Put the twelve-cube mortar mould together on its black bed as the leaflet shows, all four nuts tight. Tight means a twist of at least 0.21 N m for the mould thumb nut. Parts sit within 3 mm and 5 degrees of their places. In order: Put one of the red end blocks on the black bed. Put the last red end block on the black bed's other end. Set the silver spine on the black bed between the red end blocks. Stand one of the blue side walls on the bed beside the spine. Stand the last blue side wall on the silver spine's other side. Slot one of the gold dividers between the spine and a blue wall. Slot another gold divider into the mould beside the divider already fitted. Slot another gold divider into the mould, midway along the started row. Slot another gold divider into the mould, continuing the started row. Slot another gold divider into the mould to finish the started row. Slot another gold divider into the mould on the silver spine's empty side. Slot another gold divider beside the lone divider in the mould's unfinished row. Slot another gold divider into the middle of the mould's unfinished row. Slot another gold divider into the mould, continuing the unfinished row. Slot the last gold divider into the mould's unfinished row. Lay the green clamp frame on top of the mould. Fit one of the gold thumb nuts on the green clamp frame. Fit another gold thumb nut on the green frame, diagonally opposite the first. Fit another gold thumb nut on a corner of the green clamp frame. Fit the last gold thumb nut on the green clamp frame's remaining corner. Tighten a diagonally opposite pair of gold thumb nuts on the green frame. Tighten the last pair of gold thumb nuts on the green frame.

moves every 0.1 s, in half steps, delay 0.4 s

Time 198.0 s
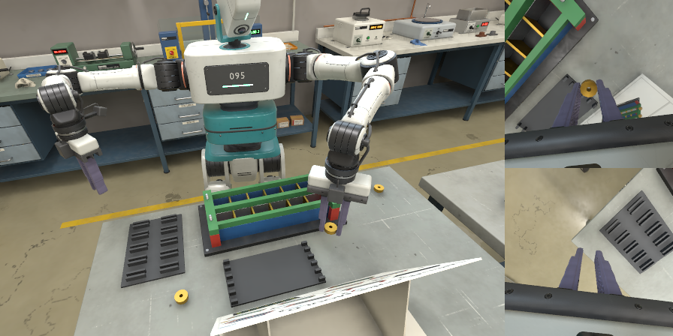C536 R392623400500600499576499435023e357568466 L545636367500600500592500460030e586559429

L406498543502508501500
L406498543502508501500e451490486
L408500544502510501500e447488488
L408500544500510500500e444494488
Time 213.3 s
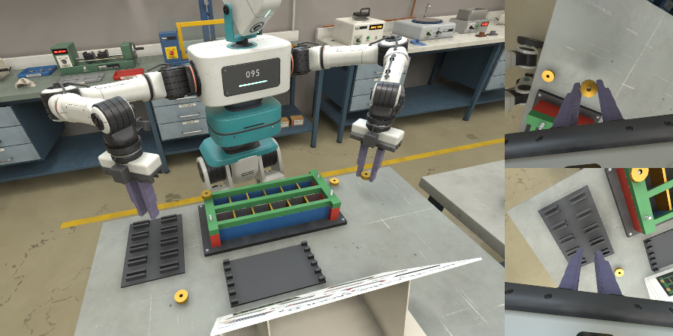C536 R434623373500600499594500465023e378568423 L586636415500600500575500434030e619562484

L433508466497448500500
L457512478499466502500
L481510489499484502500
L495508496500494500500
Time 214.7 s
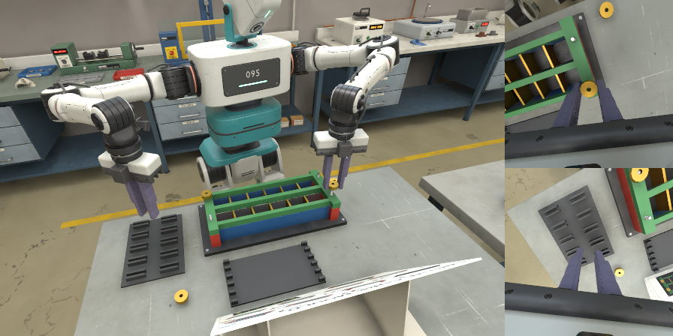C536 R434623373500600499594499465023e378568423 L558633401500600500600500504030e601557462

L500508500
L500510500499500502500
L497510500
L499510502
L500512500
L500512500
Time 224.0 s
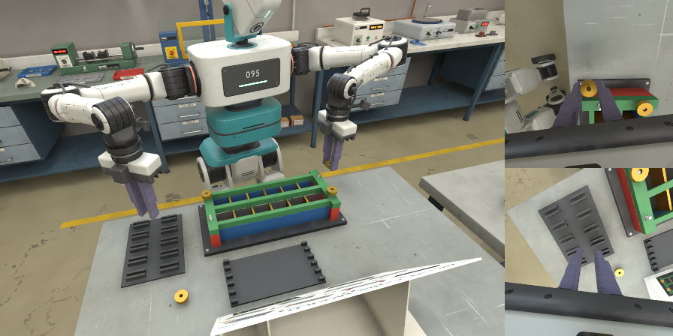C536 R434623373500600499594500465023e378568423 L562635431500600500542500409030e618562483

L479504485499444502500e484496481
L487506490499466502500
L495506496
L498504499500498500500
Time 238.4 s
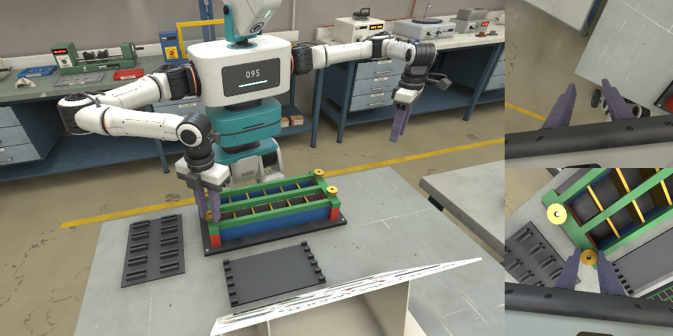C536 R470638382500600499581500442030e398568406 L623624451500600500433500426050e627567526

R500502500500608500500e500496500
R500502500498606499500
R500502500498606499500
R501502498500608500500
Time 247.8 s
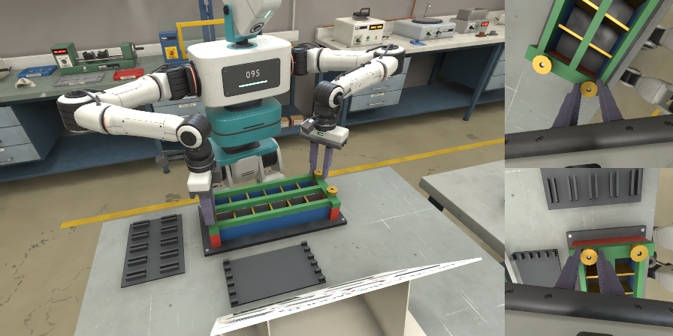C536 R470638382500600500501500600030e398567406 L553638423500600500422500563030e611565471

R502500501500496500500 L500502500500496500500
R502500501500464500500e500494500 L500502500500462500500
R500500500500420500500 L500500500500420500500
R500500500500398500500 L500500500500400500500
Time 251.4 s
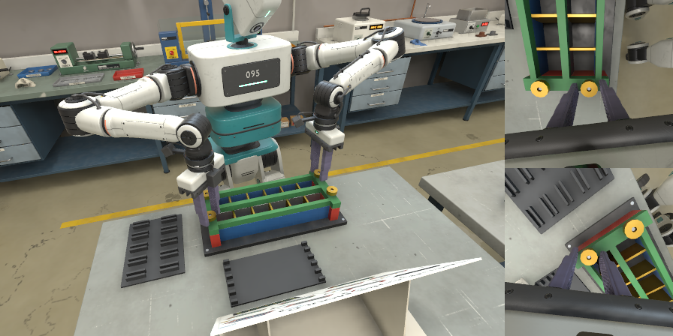C536 R470638382500600499550501586041e398569406 L553638423500600500464500593041e608553471

hold
hold
hold
R500500500500504500500 L500500500500504500500
R500500500500538500500 L500500500500538500500
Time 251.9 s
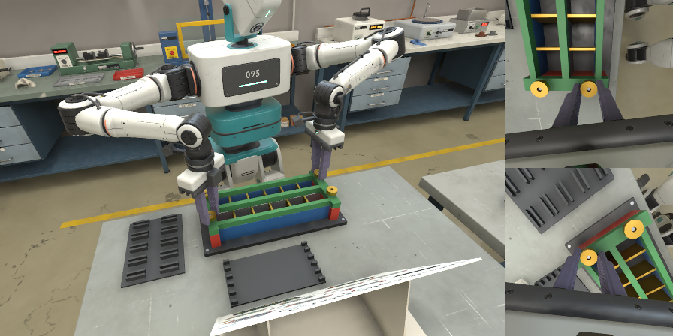C536 R470638382500600499550501586030e398569406 L553638423500600500464500593030e608553471

R501500498500580500500e501494498 L500500500498580499500e501508498
R501500498500600500500 L500500500498600499500
R501500498500606500500 L500500500500606500500e501510498
R501500498500608500500 L500500500500608500500
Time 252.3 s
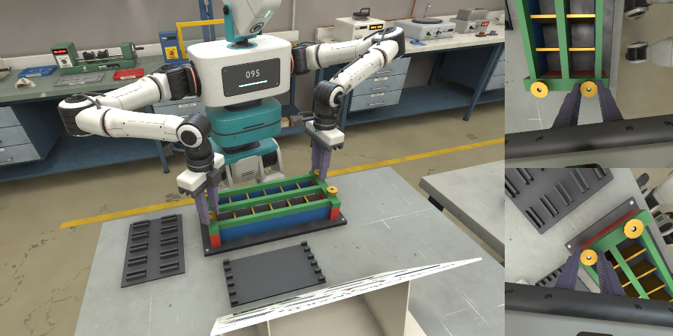C536 R470638382500600499555501584030e398569406 L553638423500600500469500595030e608553471

R501500498500606500500e500496500 L500500500500606500500
R501500498498606499500 L500500500500606500500e503504502
R501500498498606499500 L500500500500606500500
R501500498498606499500 L500500500500606500500
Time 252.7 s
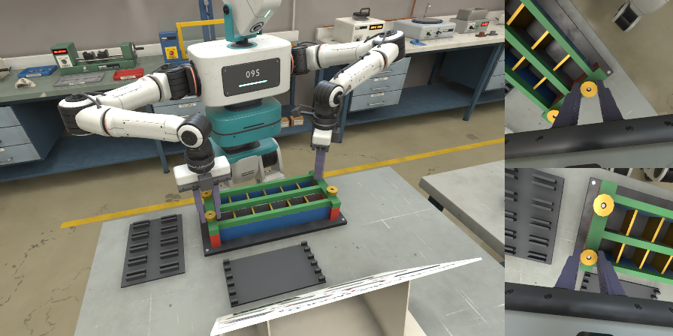C536 R470638382499600500598501522030e398569405 L553638423500600499544501590030e609555471

R501500498498606499500 L500500500500608500500
R501500498498608499500e499494502 L500500500500608500500e501508498
R501500498498608499500 L500500500500606500500
R501500498498606499500 L500500500500606500500e500502500
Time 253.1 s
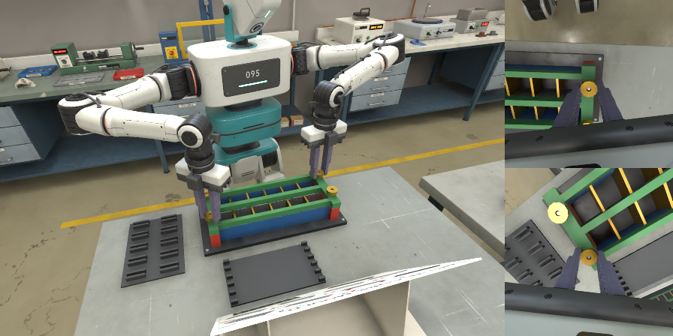C536 R470639382499600500583501444030e399568405 L553638423500600499596500530030e609557471

R501500498498606499500 L500500500500606500500
R501500498498606499500 L500500500500606500500
R501500498498606499500e499492502 L500500500500608500500
R501500498497606500500 L500500500500608500500
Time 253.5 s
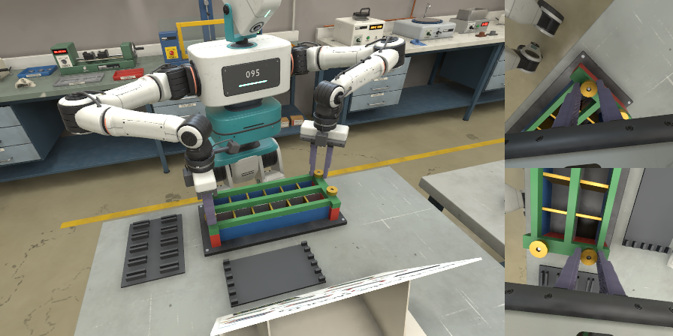C536 R470639382500600500515501401030e399568405 L553638423500600500587500450030e610560471

R501500498497606500500 L500500500498606499500e500500500
R500500500497606500500 L500500500498606499500
R500500500497606500500 L500500500500606500500
R500500500500606500500 L500500500500606500500
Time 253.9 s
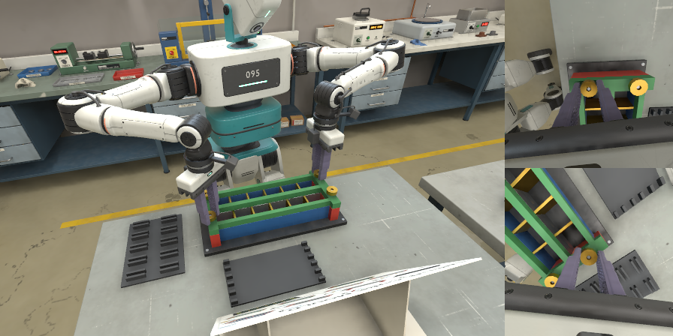C536 R470639382500600501438500422030e398567406 L553638423500600500522500402030e610562471

R500500500500608500500e500494500 L500500500500608500500e500502500
R500500500500608500500 L500500500500608500500
R500500500500606500500 L500500500500606500500
R500500500500606500500 L500500500500606500500e502502501
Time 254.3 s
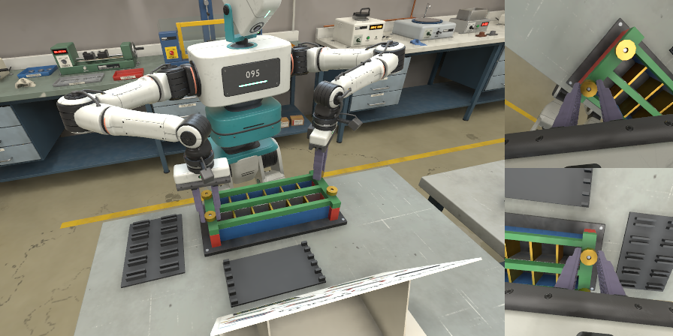C536 R470639382500600500400500492030e398567406 L553638423500600500444500417030e610563471

R500500500500606500500 L500500500500606500500
R500500500500606500500e500496500 L500500500500606500500
R500500500500604500500 L500500500500604500500
R500500500500570500500 L500500500500570500500
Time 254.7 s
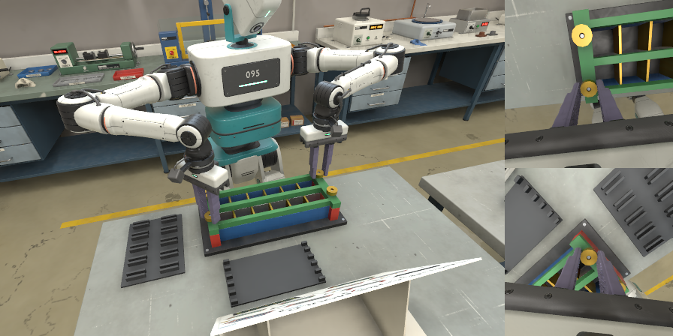C536 R470639382500600500426500568030e398567406 L553638423500600500401500485030e611565471

R500500500500526500500 L500500500500526500500
hold
hold
R500500500500500500511 L500500500500500500511
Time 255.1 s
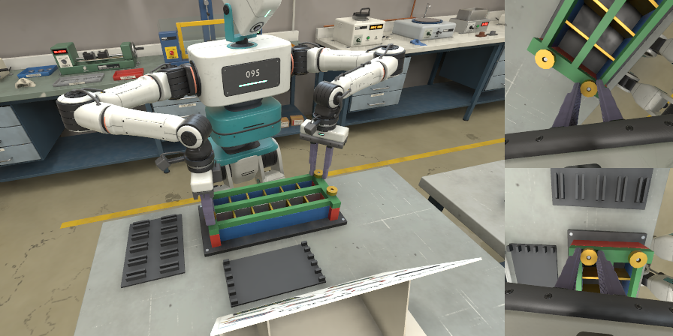C536 R470639382500600500494500600030e398566406 L553638423500600500419500559030e611565471

hold
hold
hold
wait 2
R500500500500484500500 L500500500500484500500
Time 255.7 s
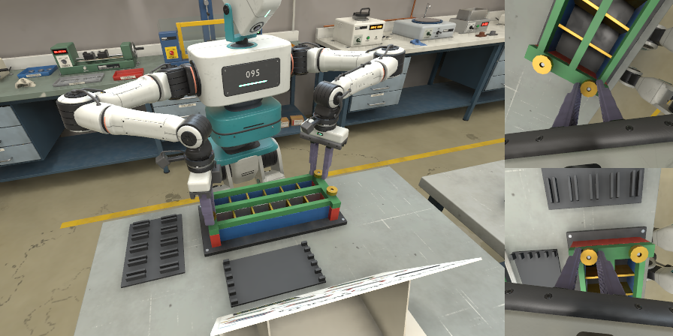C536 R470639382500600500500500600030e398567406 L553638423500600500422500563030e611566471

R500500500500442500500 L500500500500442500500e497494498
R500500500500408500500 L500500500500408500500
R500500500500398500500e496496502 L501500498500398500500
R500500500500396500500 L500500500500396500500
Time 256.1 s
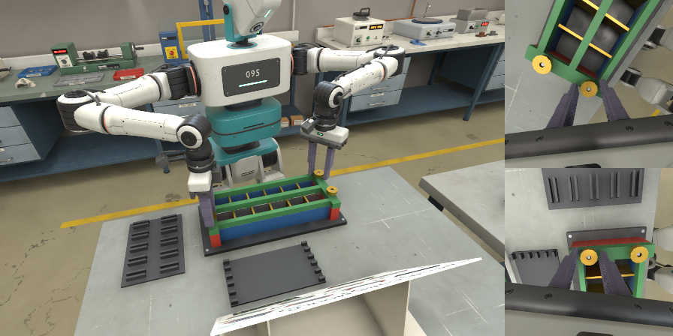C536 R470639382500600500500500600041e398567406 L553638423500600500422500563041e611566471

R501500498500396500500 L500500500500396500500e499488502
R500500500500396500500 L500500500500396500500
R500500500500396500500e500498500 L498500499500396500500
R500500500500396500500 L500500500500396500500
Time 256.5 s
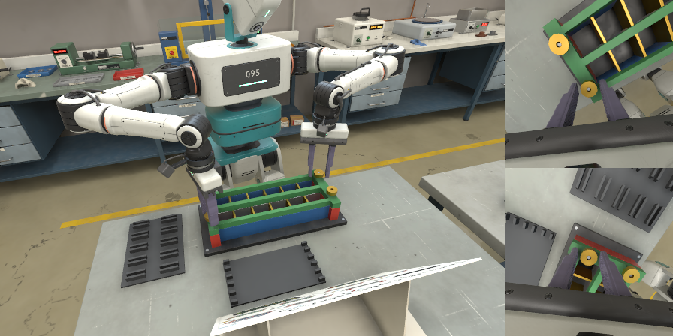C536 R470639382500600500444500583041e398566406 L553639423500600500400500508041e611565471

R500500500500396500500 L500500500500396500500
R500502500500396500500 L499500502500396500500
R500500500500396500500 L500500500500396500500e500490503
R500500500500396500500e500500500 L502500501500396500500
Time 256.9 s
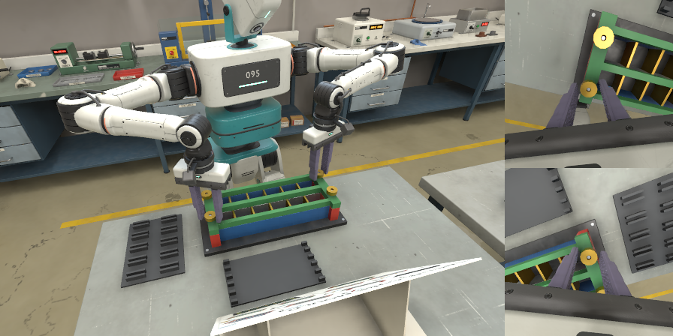C536 R470639382500600500401500516041e398567406 L553638423500600500425500434041e610563471

R501500498500396500500 L500500500500396500500
R501500498500396500500 L500500500500396500500
R500500500500396500500e503498500 L500500500500396500500
R499500502500396500500 L500500500500396500500e497490500
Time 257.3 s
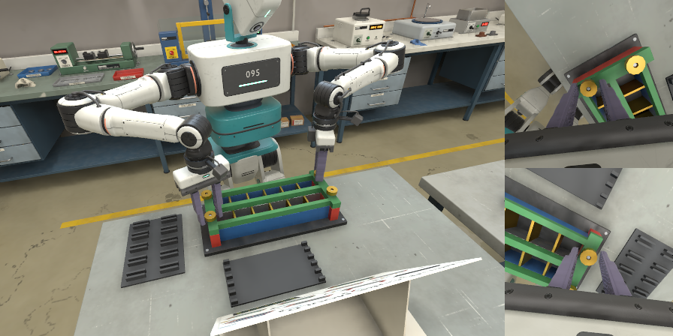C536 R470639382500600500420500440041e398568406 L553639423500600500496500400041e610562471

R502498501500396500500 L500500500502396501500
R500500500500396500500 L498498499499396502500
R500500500500396500500 L500500500500396500500e500488503
R500500500502396501500 L500500500500396500500
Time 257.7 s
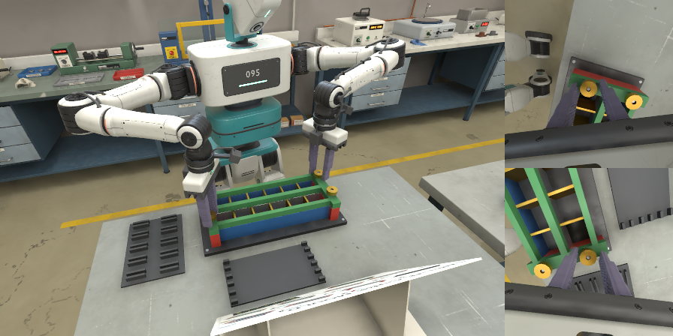C536 R470639382500600500487500401041e398568406 L553639423500600499569499428041e610561471

R500500500502396501500 L500500500500396500500
R500502500500396500500e500496500 L500502500500396500500e500488503
R500500500500396500500 L500500500499396502500
R499498502500396500500 L500498500499396502500
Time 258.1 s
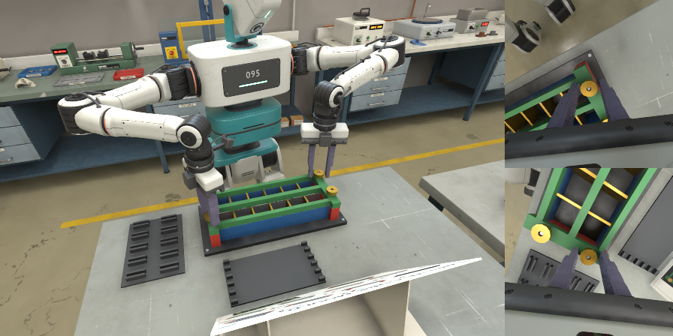C536 R470639382500600499563499422041e398568406 L553639423500600499600500500041e610559471

R499500502500396500500 L500500500502396501500e497490500
R500502500499412502500 L500500500502412501500
R500500500499452502500 L500500500500454500500
L500500500
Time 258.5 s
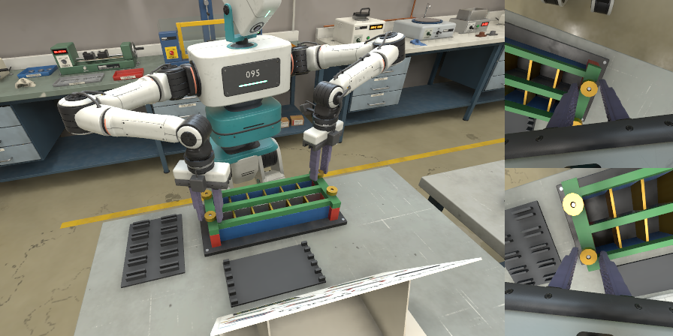C536 R470639382500600500600500491041e398568406 L553639423500600499570501572041e609556471

L500500500500498500500
hold
hold
R501500498500500500460 L500500500500502500460
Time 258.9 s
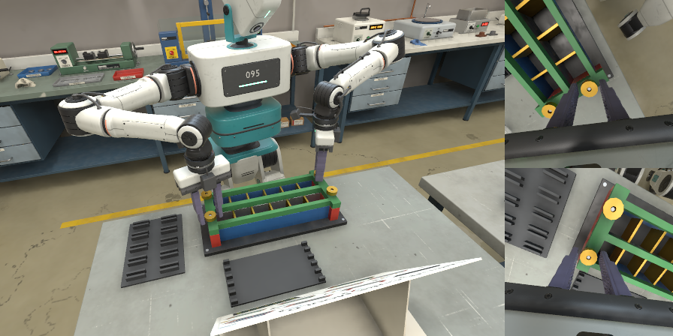C536 R470639382500600500587501550041e398569405 L553639423500600500516500599041e609555471

hold
R500500500
hold
hold
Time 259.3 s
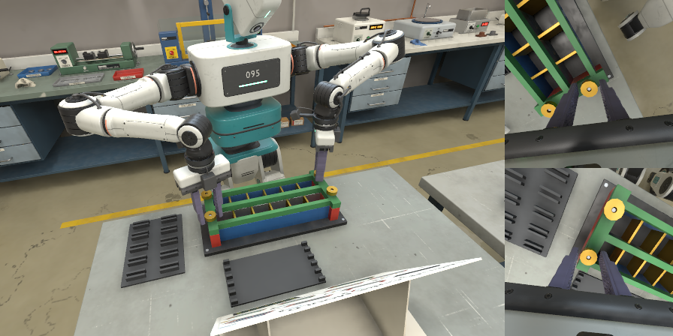C536 R470639382500600500586501550041e398569405 L553639423500600500515500599041e609555471

hold
R500500500501518498500 L500500500500516500500
R500500500501558498500 L500500500500556500500
R500500500500590500500e499494502 L500500500500588500500e503506500
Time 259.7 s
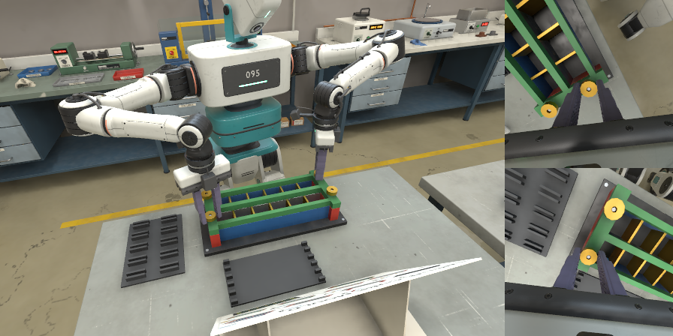C536 R470639382499600499586501550030e399569405 L553639423500600500516500599030e609555471

R500500500498602499500 L500500500500598500500
R500500500498604499500 L498500499500600500500
R500500500500602500500 L498500499500600500500e503510500
R500500500501602498500 L500500500500600500500
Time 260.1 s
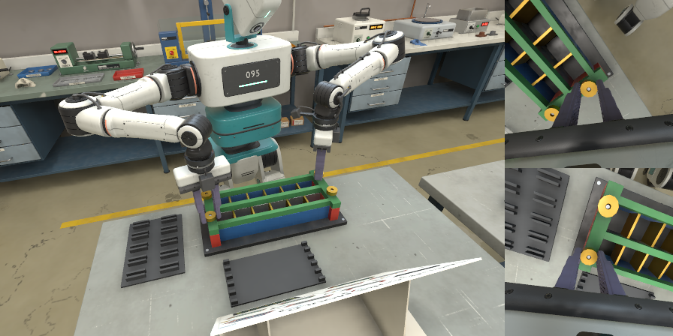C536 R470639382500600500595501532030e398569405 L553639423500600500535500594030e609556471

R502500501498604499500e499494502 L500500500500600500500e503504502
R502500501498604499500 L500500500500600500500
R502500501500604497500 L500500500500600500500
R501500498500604497500 L498500499500600500500e500508497
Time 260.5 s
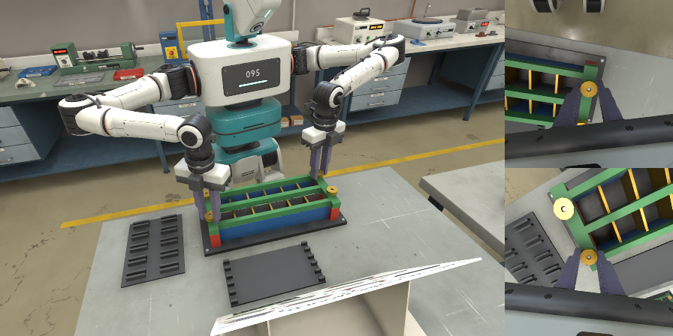C536 R470639382499600500589500455030e398569405 L553639423500600500590500543030e609558471

R501500498498602499500 L498500499500602500500
R501500498498602499500e503494500 L500500500500602500500
R501500498498604499500 L500500500500600500500
R501500498498604499500 L500500500500600500500e500502500
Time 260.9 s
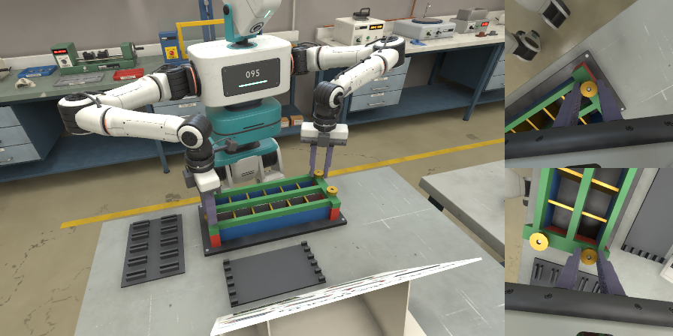C536 R470639382499600500530500405030e398568405 L553639423500600500595500468030e610560471

R501500498498604499500 L500500500500600500500
R501500498498604499500 L500500500500600500500
R501500498498602499500e500494500 L500500500500600500500e498502499
R501500498498602499500 L500500500500600500500
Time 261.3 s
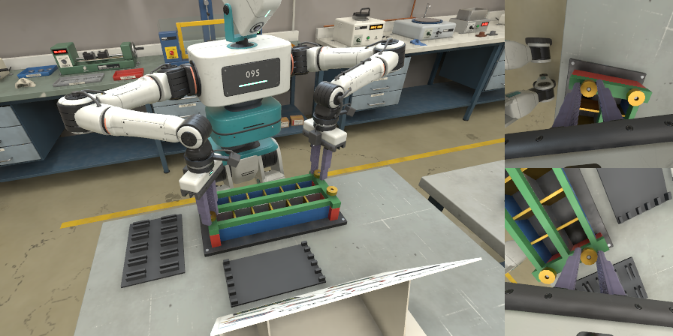C536 R470639382500600500453500412030e398568406 L553639423500600500545500411030e610562471

R501500498498604499500 L500500500500600500500
R501500498498604499500 L500500500500602500500
R500500497500604500500 L500500500498602499500e500500500
R500500497500594500500 L500500500498590499500
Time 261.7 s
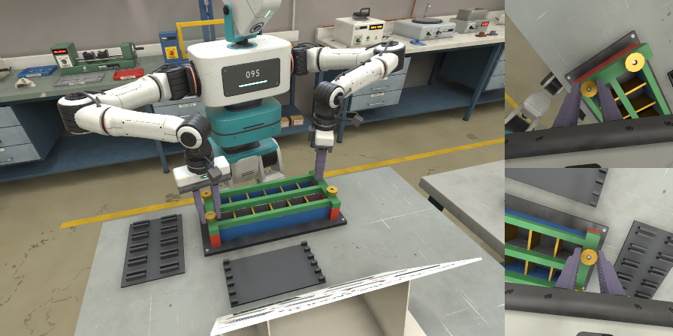C536 R470639382500600500404500472030e398567406 L553639423500600500470500405030e610562471

R500500497500568500500 L500500500500568500500
R500500497499548502500e500492500 L500500500500550500500
R500500497499544502500 L500500500500542500500
R500500497500544500500 L500500500500542500500
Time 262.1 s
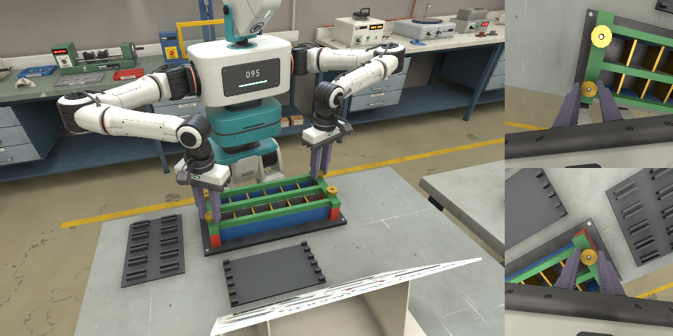C536 R470639382500600500413500550030e398567406 L553639423500600500411500453030e611564471

R498500499500542500500 L500500500501542498500
R498500499500536500500 L500500500501536498500
R500500500500522500500 L500500500500522500500
hold
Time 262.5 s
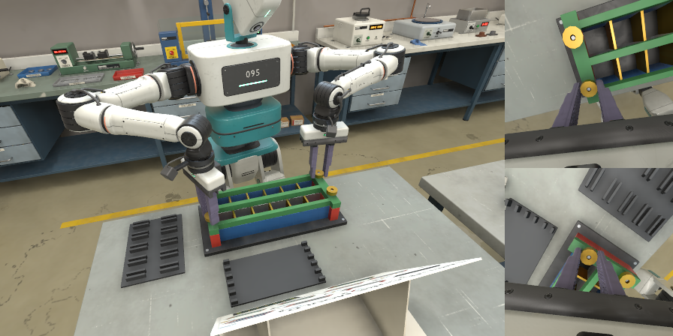C536 R470639382500600500442500582030e399566406 L553639423500600499400500494030e611565471

R501500498
hold
R501500498500502500520 L500500500500502500520
hold
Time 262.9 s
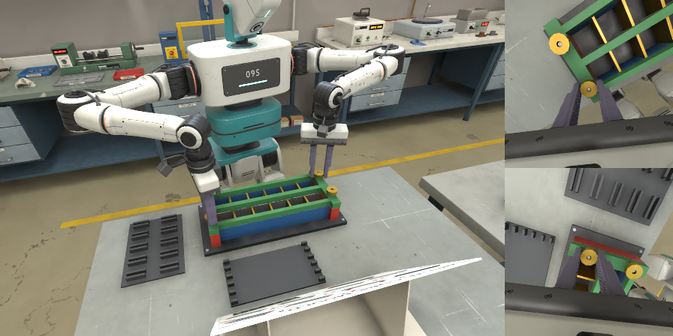C536 R470639382500600500462500593030e398567406 L553639423500600500402500518030e611565471

hold
hold
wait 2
R499498502500486500500 L500498500500488500500
R499494502500452500500 L500494500500454500500e499488502
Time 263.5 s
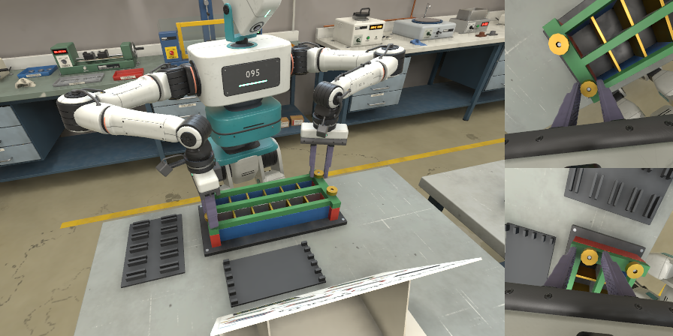C536 R470639382500600500463500593050e398567406 L553639423500600499402500518043e611565471

R500488500500422500500e499492502 L500488500500424500500
R500482500500406500500 L500484500500408500500
R500480500500398500500 L500482500500402500500
R500480500500396500500 L500480500500400500500
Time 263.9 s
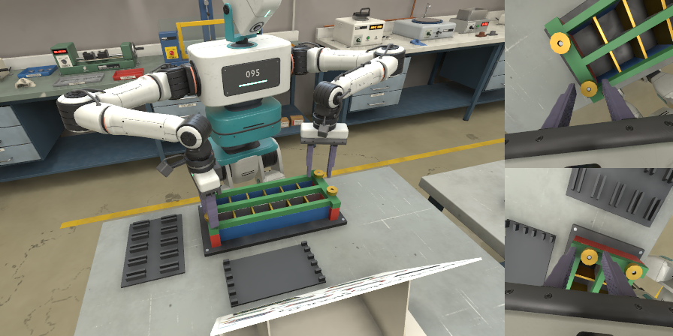C536 R470639382500600500455500589050e398567406 L553638423500600499400500510050e611565471

R500480503500396500500 L500480497500398500500e497484500
R499484512500396500500 L502486491500398500500e496480499
R497490518500396500500 L504490488500400500500e494482498
R493494522500398500500 L504492485500400500500
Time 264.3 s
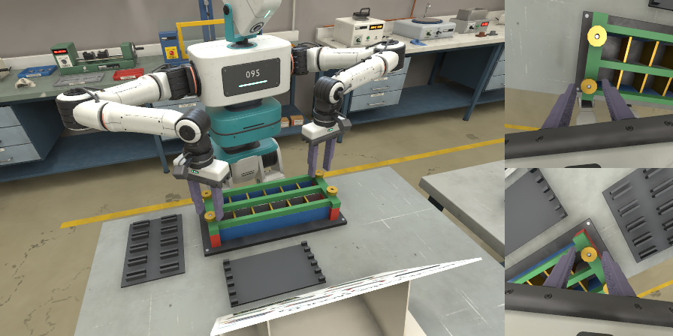C536 R470635382500600500407500536050e398566406 L553635423500600500418500442050e610562471

R493496530500398500500 L504494481500400500500
R493498537500396500500e488498509 L506496472500400500500
R492500541500396500500e484498511 L509498462500400500500
R491502543500398500500e487502510 L508500459499400502500
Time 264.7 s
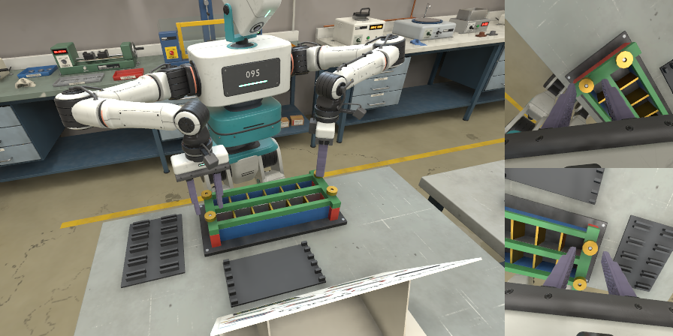C536 R469632385500600500409500458050e397565406 L553632421500600500483500402050e610558471

R489502542502398501500e488504509 L508500459499400502500
R491500538502396501500e486504509 L507500463500400500500
R492500534502396501500e488504509 L508500466500400500500e482488484
R494504528502398501500e491504506 L508500466500400500500e482488487
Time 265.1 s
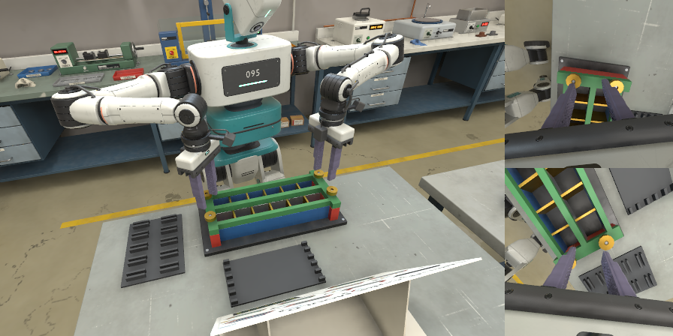C536 R467631393500600499467499406050e394566409 L555631414500600500557500418050e607557468

R496506519502398501500e494504505 L507500468498400499500e485494486
R496508512502396501500e495506504 L504506481500400500500e489492492
R497512508500396500500e495504504 L503510490500400500500
R499516504500396500500 L502510491498400499500
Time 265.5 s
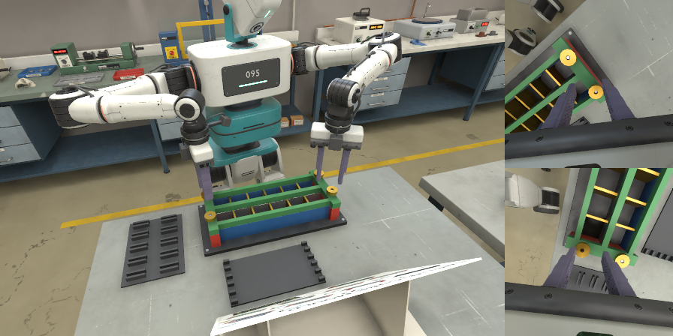C536 R465631401500600499545499411050e391566411 L557631406500600500598500481050e603555465

R502518501500396500500 L502510494497400500500
R500518500500398500500 L502514497499400502500
R500516500500400500500 L501518498500400500500e494492498
R500512500502406501500 L498516499500400500500e492490497
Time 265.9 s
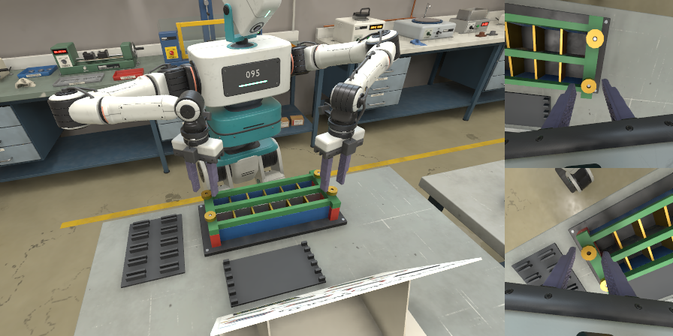C536 R465634404500600499595500470050e390567412 L557632402500600500583500555050e600553463

R498508499499424502500 L498512499499402502500e494490498
R500504500499460502500 L500512500499408502500
R500502500500490500500 L502508501500428500500
L500504500500464500500
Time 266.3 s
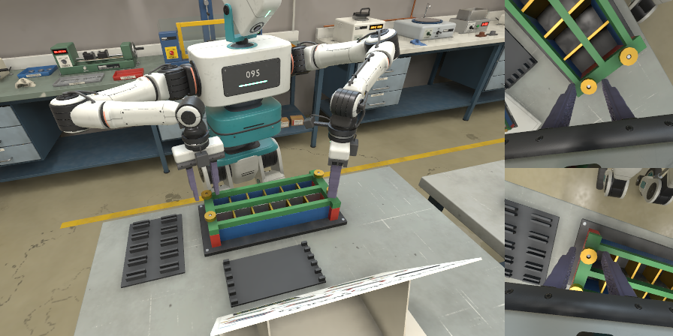C536 R465638404500600500589500546050e390570412 L558636401501600499521501598050e599552462

L500500500500490500500
hold
hold
R500500500500500500460 L500500500500500500460
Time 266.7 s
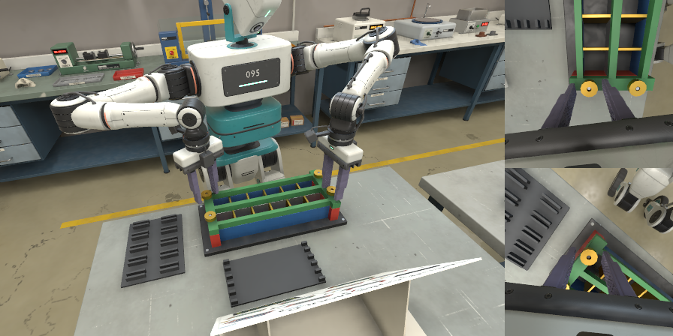C536 R465638404500600500574500567050e390570411 L558638401500600499461501592050e598551462

R500500500500500500460 L500500500500500500460
R500500500500500500460 L500500500500500500460
R500500500500500500460
L500500500500500500460
L500500500500500500490
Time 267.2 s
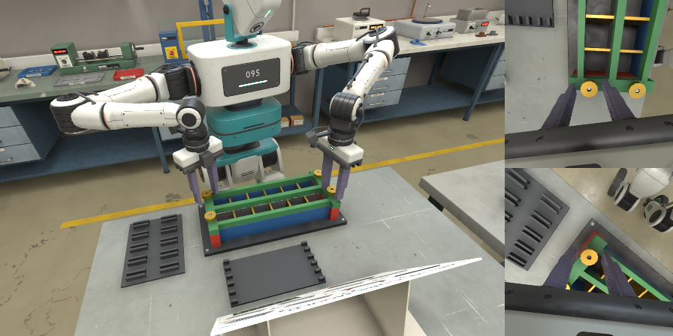C536 R465638404500600500574500567049e390570411 L558638401500600499460501591050e598551462

L500500500500518500490
L500500500500558500490
R500500500500516500500 L500500500500590500500e504510501
R500500500500558500500 L500500500500600500500
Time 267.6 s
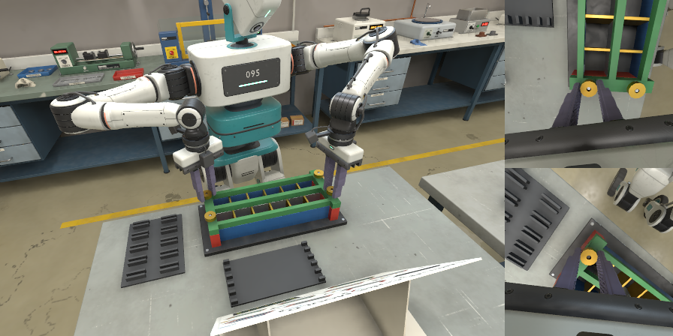C536 R465638404500600500574500567030e390570411 L558638401500600499460501591030e598551462

R500500500500592500500e500492500 L500500500500602500500
R500500500500602500500 L500500500500602500500
R500500500500604500500 L498500499500602500500e503508500
R500500500500604500500 L498500499500602500500
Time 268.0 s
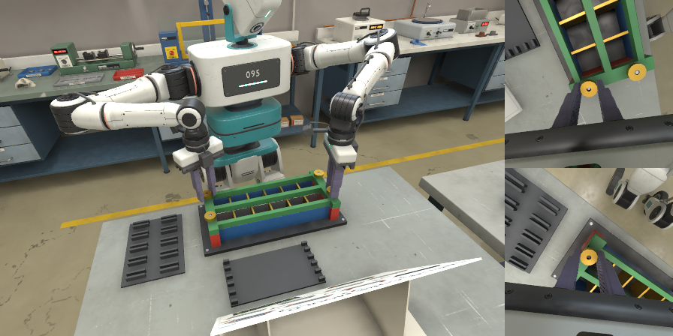C536 R465638404500600500581500558030e390570411 L558638401500600499508501600030e599552462

R500500500500604500500 L498500499500602500500
R500500500500604500500 L498500499500602500500e503510500
R500500500498604499500 L498500499500604500500
R501500498500604500500 L498500499500604500500
